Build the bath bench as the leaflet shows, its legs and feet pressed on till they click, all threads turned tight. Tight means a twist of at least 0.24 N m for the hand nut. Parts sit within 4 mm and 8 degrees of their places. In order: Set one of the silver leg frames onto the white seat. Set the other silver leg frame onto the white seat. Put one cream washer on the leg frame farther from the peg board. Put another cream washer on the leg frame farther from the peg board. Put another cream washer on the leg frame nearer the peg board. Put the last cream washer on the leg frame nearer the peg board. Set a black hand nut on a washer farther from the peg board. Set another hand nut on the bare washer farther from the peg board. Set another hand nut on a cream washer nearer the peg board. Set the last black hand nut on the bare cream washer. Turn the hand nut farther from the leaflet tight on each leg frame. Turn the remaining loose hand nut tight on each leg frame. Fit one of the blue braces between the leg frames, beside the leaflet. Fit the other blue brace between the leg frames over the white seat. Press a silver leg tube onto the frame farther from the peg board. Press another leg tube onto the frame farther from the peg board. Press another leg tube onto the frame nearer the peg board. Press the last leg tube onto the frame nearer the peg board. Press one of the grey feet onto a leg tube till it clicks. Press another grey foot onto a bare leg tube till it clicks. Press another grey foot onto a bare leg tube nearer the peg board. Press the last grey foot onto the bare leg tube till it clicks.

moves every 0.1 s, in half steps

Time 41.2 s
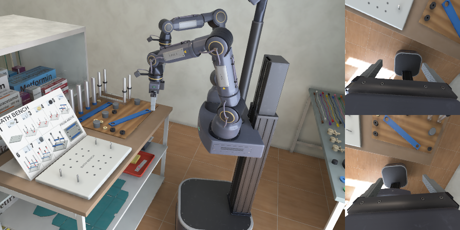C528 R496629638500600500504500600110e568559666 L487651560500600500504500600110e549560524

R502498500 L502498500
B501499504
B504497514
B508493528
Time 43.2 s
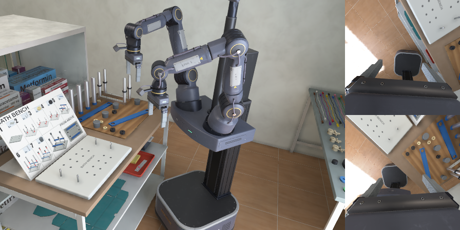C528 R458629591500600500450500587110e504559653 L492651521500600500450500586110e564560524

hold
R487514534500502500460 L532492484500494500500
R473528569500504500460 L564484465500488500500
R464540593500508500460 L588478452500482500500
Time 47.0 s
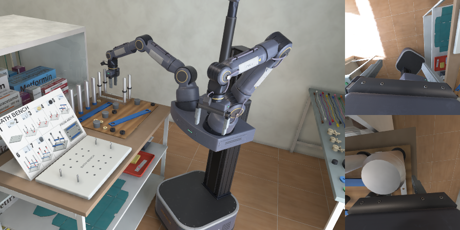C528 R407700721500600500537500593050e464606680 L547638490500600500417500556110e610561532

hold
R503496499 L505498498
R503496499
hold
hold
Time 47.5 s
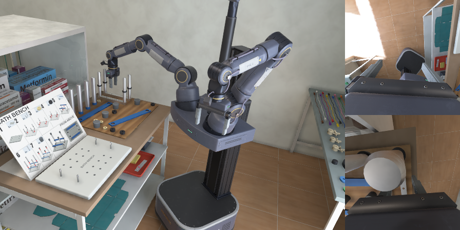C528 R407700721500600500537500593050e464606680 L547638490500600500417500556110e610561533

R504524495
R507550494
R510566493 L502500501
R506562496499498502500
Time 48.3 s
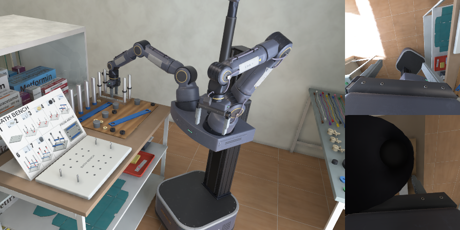C528 R409718720500600500536500593050e461616682 L547638490500600500417500557110e610561533

hold
hold
R503498499500500500460
R501498498500500500460
R501498498500500500460
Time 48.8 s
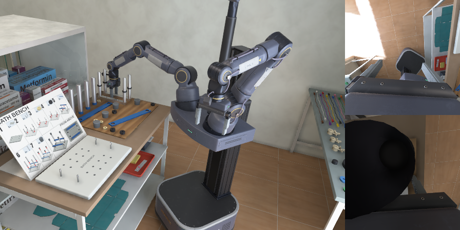C528 R409719720500600500536500593049e461616682 L547638490500600500417500556110e610561533

hold
R502498501500500500460
R502498501500500500472
hold
hold
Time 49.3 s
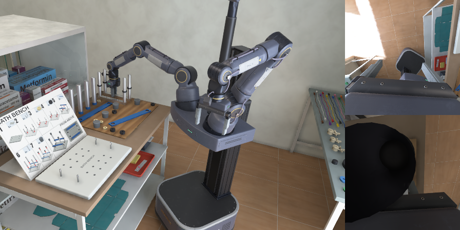C528 R409719720500600500536500593024e461616682 L547638490500600500417500556110e610561533

R503484499
R503460499
R503430499
R503406497
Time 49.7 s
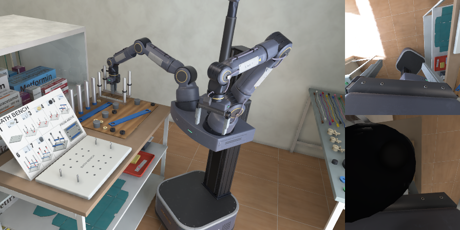C528 R409710720500600500536500593024e462611681 L547638490500600500417500556110e610561533

R504392495
R506386492
R511384485
R514384480
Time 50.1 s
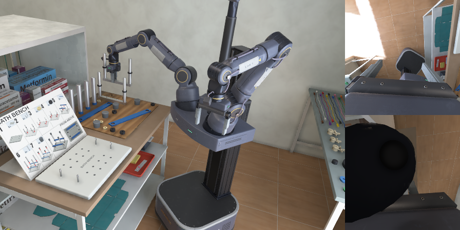C528 R410687718500600500536500593024e468597678 L547638490500600500417500556110e610561533

R516388470
R519392458
R524402443
R526414428
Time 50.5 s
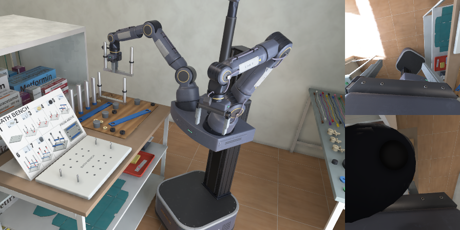C528 R414666708500600500536500593024e476582671 L547638490500600500417500556110e610561533

R526434413
R525454397500498500500
R522478389
R517496385
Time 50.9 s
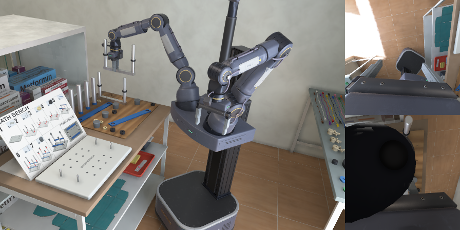C528 R418658690499600500535500594024e486571664 L547638490500600500417500556110e610561533

R511508384
R508518387
R503524387
R502528389498498499500
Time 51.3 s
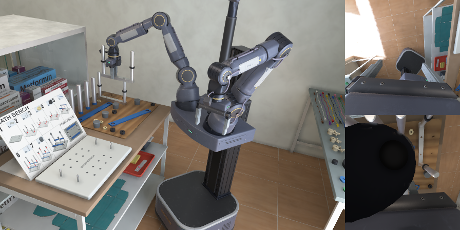C528 R419663664500600500535500594024e489567658 L547638490500600500417500556110e610561533

R499530387
R498532389
R496532393
R498534389
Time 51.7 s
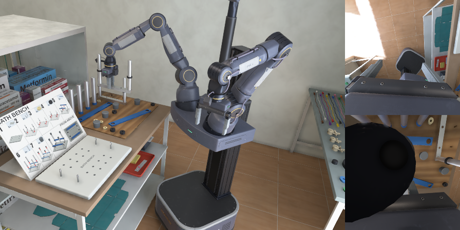C528 R418670641500600500535500594024e484569652 L547638490500600500417500556110e610561533

R496534388
R497534391
R496534393
R496534393
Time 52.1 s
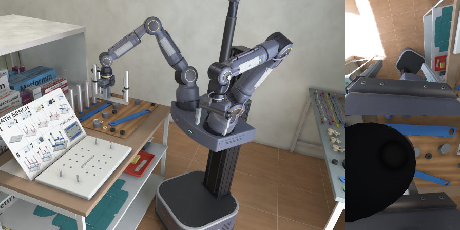C528 R417677618500600500535500594024e477572642 L547638490500600500417500556110e610561533

R495536390e466530445
R498536389e467534441
R500534394e471534438
R501534391
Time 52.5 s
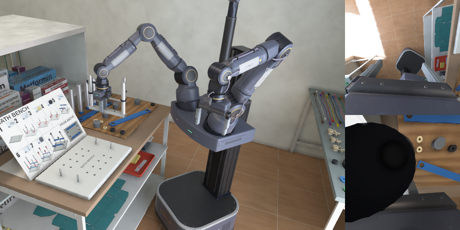C528 R416685595500600500535500594024e471579629 L547638490500600500417500557110e610561533

R501536393
R502538389
R503536396
R506534400500498500500
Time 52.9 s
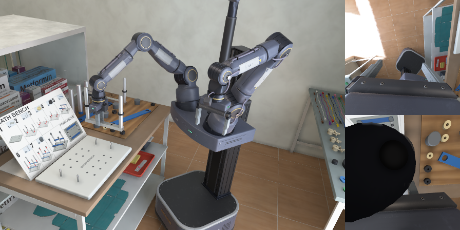C528 R416694572500600500535500594024e467588614 L547638489500600500417500556110e610561533

R508532411
R507530426
R507528451
R503524479
